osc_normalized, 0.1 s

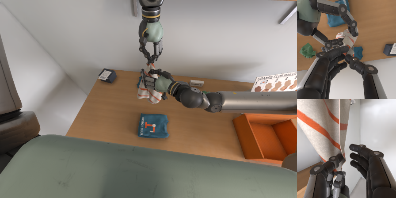R 482 62 1228, 60 79 -14, -79 61 1, 14, tips 0 -16 144, 23 16 146, 0 16 146, -23 16 146. L 524 51 1284, 0 0 -100, 26 97 0, 0, tips 0 5 143, 23 -3 145, 0 -11 147, -23 -4 145. Base. Head 7 57. Camera 125 8 1565, 53 7 -84, 13 -99 0

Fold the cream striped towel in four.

[0.000, 0.000, 0.000, 0.000, 0.000, 0.000, 0.76, 0.000, 0.000, 0.000, 0.000, 0.000, 0.000, 0.000, 0.000, 0.000, 0.000, 0.000, 0.000, 0.000, 0.000, 0.000, 0.000, 0.000, 0.000, 0.99, 0.000, 0.000, 0.000, 0.000, 0.000, 0.000, 0.000, 0.000, 0.000, 0.000, 0.000, 0.000, 0.000, 0.000, 0.000, 0.000, 0.000]
